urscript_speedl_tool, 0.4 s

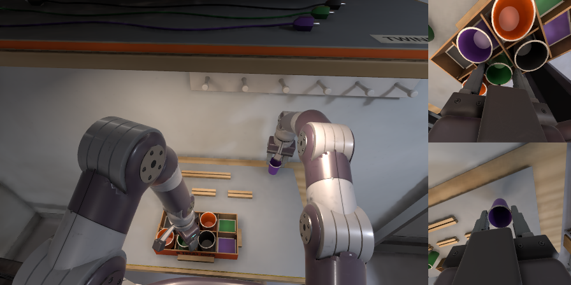R 252 650 554, 1 100 6, 97 1 -24, 48. L -91 691 265, -1 100 0, 67 0 -75, 62. Base. Camera 766, 0 70 72, 100 0 0

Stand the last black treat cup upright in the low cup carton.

speedl(in_tool([-0.219, -0.091, -0.076, 0.03, 0.01, -0.64]), a=5) # right
rq_move(127) # right
speedl(in_tool([-0.003, -0.071, -0.059, 0.00, 0.00, 0.00]), a=5) # left
rq_move(86) # left
set_base([0.000, 0.000, 0.000])
